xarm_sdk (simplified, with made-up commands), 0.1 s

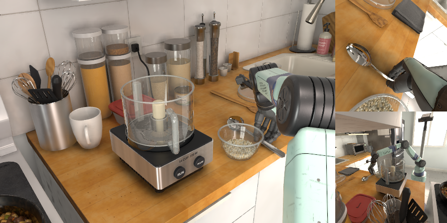R 481 -506 21, 9 32 -94, -5 -94 -33, 0, tips 15 40 124, 21 54 125, 4 55 125, -13 57 121, -27 51 109. Camera -14 236 555, 72 -54 -45, -62 -79 -4
arm.set_servo_cartesian([480.9, -505.7, 20.9, -160.9, -3.8, -4.3])
arm.set_gripper_position(0)
arm.move_thumb(15.3, 40.0, 124.1)
arm.move_index(21.1, 53.5, 125.4)
arm.move_middle(4.3, 54.9, 124.9)
arm.move_ring(-12.7, 56.9, 121.0)
arm.move_little(-27.5, 50.6, 109.3)

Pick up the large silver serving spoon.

arm.set_servo_cartesian([479.9, -506.5, 26.3, -160.9, -3.9, -4.4])
arm.move_thumb(16.2, 49.5, 120.9)
arm.move_index(20.6, 47.6, 123.3)
arm.move_middle(4.2, 52.9, 123.8)
arm.move_ring(-12.5, 56.5, 120.8)
arm.move_little(-27.7, 51.0, 109.5)
